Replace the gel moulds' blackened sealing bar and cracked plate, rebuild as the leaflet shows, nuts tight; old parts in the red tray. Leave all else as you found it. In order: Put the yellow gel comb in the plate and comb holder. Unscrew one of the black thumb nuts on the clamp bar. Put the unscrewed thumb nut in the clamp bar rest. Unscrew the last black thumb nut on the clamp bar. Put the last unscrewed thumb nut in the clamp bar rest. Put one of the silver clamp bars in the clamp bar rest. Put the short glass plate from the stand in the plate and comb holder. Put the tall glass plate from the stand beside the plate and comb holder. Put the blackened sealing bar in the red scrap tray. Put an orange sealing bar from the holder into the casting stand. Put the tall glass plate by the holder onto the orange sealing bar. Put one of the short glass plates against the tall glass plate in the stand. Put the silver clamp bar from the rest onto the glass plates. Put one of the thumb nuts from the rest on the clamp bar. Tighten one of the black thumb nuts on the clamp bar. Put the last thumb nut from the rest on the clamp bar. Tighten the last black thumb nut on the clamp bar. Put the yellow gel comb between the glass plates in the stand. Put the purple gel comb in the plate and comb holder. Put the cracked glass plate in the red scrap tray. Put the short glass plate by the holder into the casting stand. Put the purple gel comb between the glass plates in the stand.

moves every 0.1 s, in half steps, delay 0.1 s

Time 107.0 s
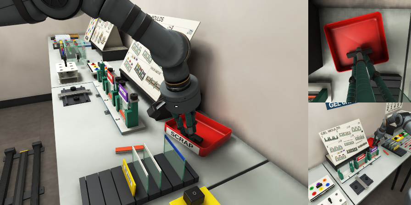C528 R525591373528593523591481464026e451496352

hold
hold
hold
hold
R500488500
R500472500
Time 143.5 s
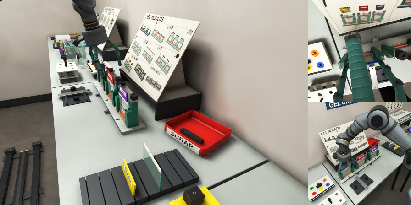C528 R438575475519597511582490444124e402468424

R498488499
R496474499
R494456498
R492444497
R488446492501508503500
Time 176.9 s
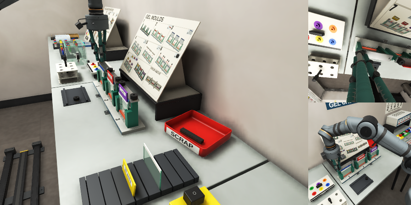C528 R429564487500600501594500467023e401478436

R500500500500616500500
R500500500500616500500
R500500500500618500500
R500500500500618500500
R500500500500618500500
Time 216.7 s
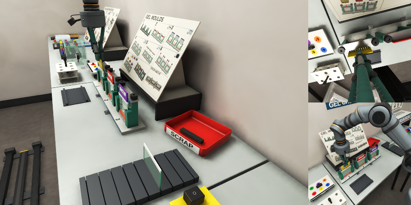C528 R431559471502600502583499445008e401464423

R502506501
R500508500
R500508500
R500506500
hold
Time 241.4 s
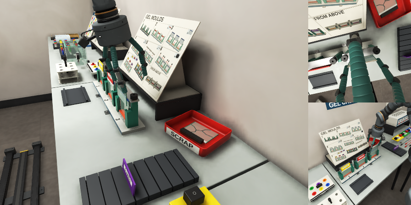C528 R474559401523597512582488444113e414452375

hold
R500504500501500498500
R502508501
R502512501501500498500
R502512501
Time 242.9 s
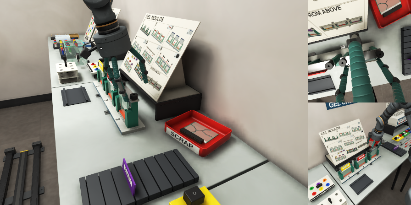C528 R475567401524596512582487444113e418455377

R500504500
hold
R500500500
hold
R500500500
R500506500
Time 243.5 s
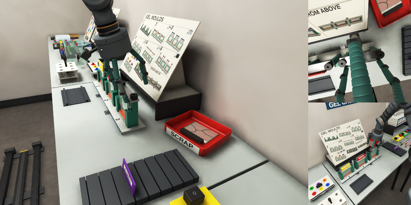C528 R475567401524596513582487444113e418455377

R500514500
R502516501499500502500
R502514501
R500518500
R500524500
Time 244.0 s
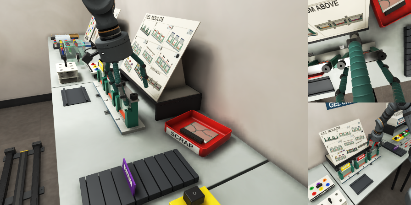C528 R475571401524596512582487444113e421457378

R500522500
R500512500
hold
R500500500500500500511
hold
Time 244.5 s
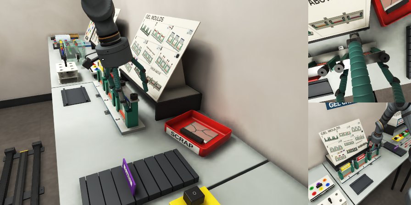C528 R475574401524596512582487444113e422458378

hold
R500500500
hold
hold
hold
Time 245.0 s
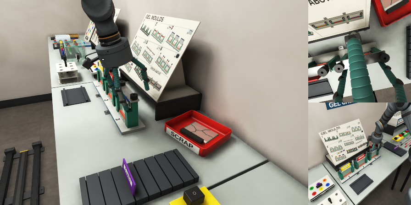C528 R475574401524596512582487444124e422458378

R498488499
R498472499
R494454498
R495442496
R498440487499500502500
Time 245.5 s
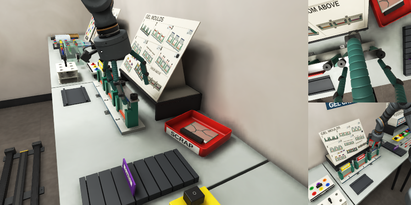C528 R474565400524596512582487444124e417454376

R503448473499500504500
R506464449496502507500
R510482427494502511460
R511498417494502513460
R512508413494500513460
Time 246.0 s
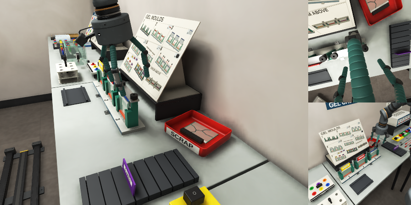C528 R476557383516598508582492443113e416452367

R512512413494500511460
R509516415494502511460
R510516415494502513460
R510516415494502513460
R511516415494502511460
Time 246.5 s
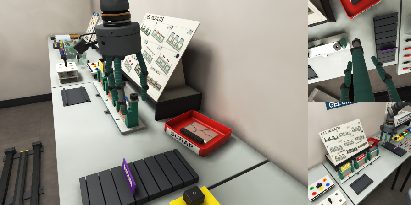C528 R479561362505600503582497443073e424457357

R511516415494502511460
R510518413494502511465
R510522415494502511500
R511526417492502510500
R509532423492500510500
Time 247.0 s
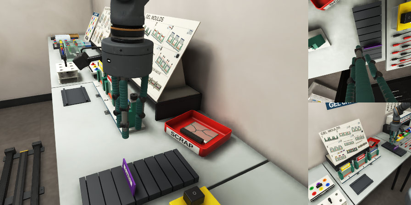C528 R482566339495600498581503442028e434465345

R508544433495500509500
R508556446496502507500
R503558467
R500552487
R498538499
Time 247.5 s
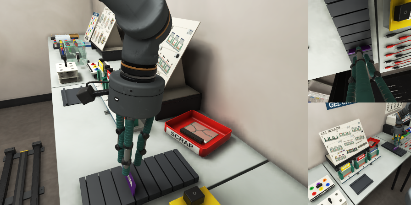C528 R483580327489599495581506441029e441476338

R498526499
R498512499
hold
hold
hold
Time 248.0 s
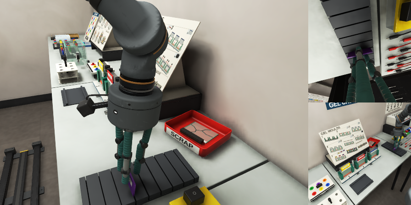C528 R482584327490599495581505441029e442477338

R501500503499500502472
hold
hold
hold
hold
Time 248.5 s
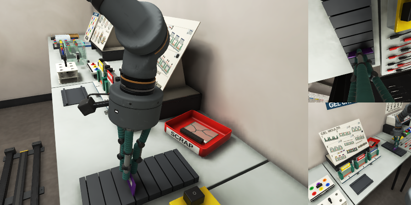C528 R482584328489599495581506441010e443478339

hold
hold
hold
R503498499
R503488499
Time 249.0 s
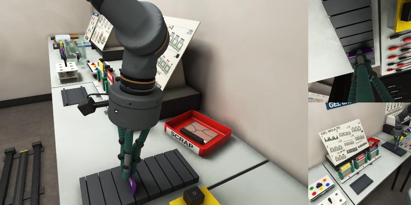C528 R482584328489599495581506441008e443478339

R504474499
R503458505501500498500
R500444513
R492434535501498498500
R487428563501498498500
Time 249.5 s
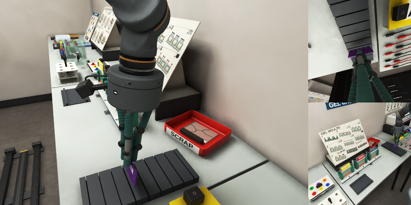C528 R482571331491599495581505442008e438470341

R482436585503500497500
R478450596503500497500
R478462602504498495500
R477470606504498495500
R477474606504498495500
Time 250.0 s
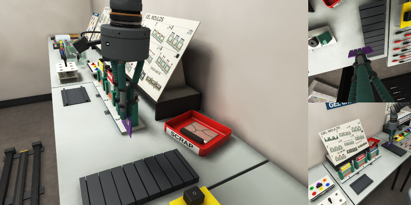C528 R477558357496600498582502443008e427459356

R479476607504498495500
R478478609504498495500
R477478608504498495500
R478482602504498495500
R481488595504498495500
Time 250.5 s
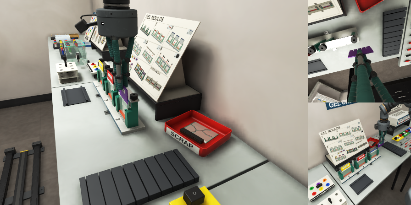C528 R471552386501600501583499444008e418454370

R485506575
R489522551501500498500
R496528526503500499500
R499522508
R500512500
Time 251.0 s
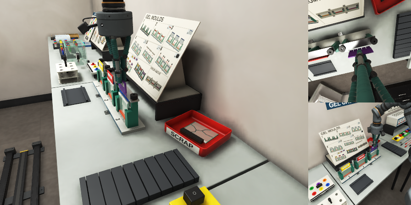C528 R468556398503600502583499444008e418455377

hold
hold
hold
R499506502498500499500
R501512504497500497500
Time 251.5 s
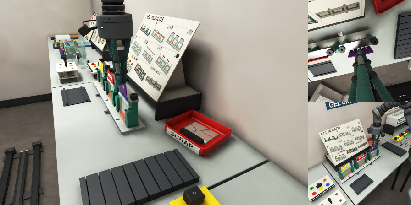C528 R468557398503600502583498444008e418455377

R503514505
R503510503
R502508501
R502508501
R502508501
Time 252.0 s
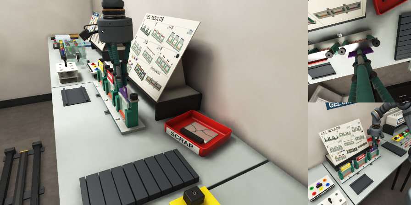C528 R468561399504600501583497445008e419456379

R502508501
hold
hold
hold
R502506501499500502500
R502512501499500504500
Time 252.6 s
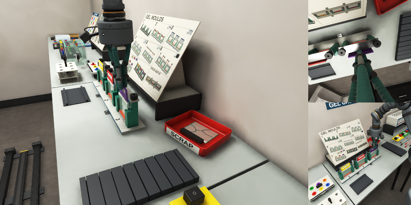C528 R468561399504600501583497445008e420457379

R502514501
R502510501499500502500
R500506500
R500504500500500500516
hold
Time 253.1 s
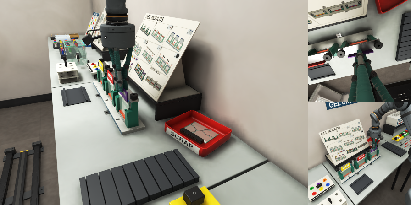C528 R469564399501600500583499445008e422458380

hold
R500500500
hold
hold
hold
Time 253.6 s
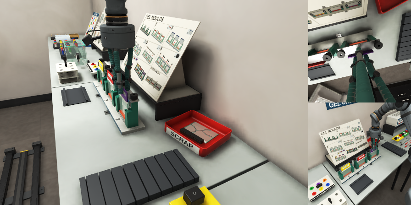C528 R469564399502600500583499445024e422458380

hold
R500484500
R500466500
R496444499
R491430495
R478428489
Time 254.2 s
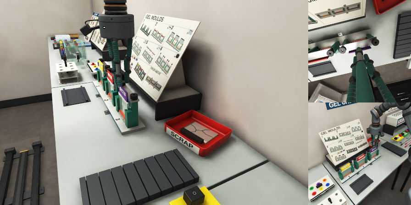C528 R468553398502600500583498445024e417455378

R462434481499500502540
R446448473499500502540
R435466468499500502540
R431482466501500503540
R437494468501500503533
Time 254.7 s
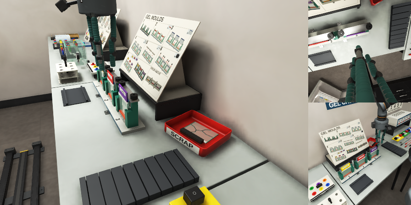C528 R452541390502600501583499445050e401447370

R457508477
R476516490
R492512497
hold
R500500500499500502500
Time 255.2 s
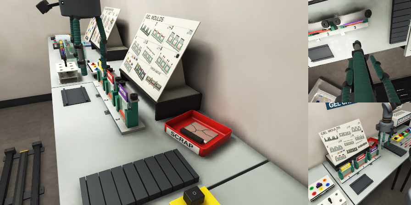C528 R448543388501600501583500445070e396445368

hold
R500502500
hold
hold
hold
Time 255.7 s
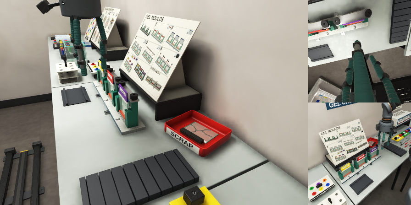C528 R447543388500600501583500445070e397445368

hold
hold
hold
hold
hold
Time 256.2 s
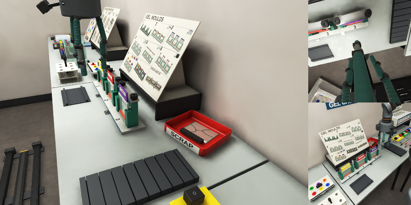C528 R447543388500600501583500445070e397445368

done
